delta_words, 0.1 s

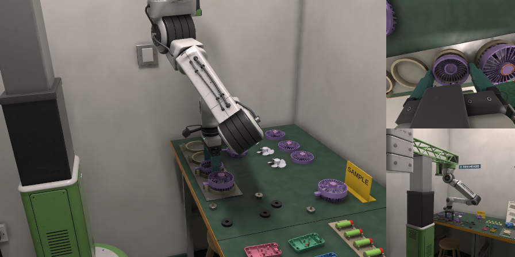R 41 630 1193, 0 100 0, 24 0 -97, 87. Base. Camera 672, -2 38 93, 100 4 0

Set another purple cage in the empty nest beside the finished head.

R down 4 close 4 B500500500
